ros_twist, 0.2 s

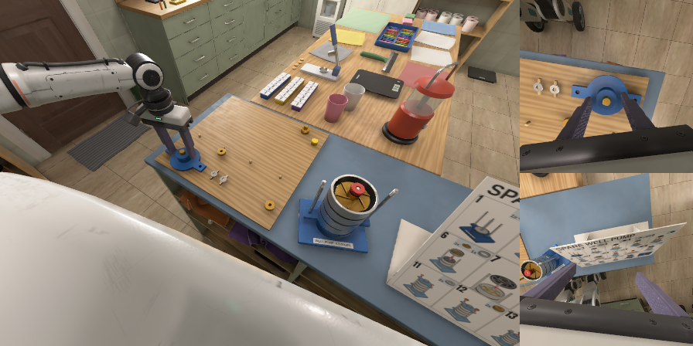R 361 -399 1201, 0 0 -100, -48 -88 0, 128. L 439 427 872, 0 0 -100, -13 99 0, 62. Base. Head 23 54. Camera 137 28 1358, 54 23 -81, 39 -92 0

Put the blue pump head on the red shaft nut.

right_twist: {linear: {x: 0.000, y: 0.000, z: 0.000}, angular: {x: 0.00, y: 0.00, z: 0.00}}
right_gripper: {position: 0.128}
left_twist: {linear: {x: 0.000, y: -0.002, z: -0.052}, angular: {x: 0.00, y: 0.00, z: 0.00}}
left_gripper: {position: 0.062}
cmd_vel: {linear: {x: 0.000, y: 0.000}, angular: {z: 0.00}}
head: {pan: 0.00, tilt: 0.00}
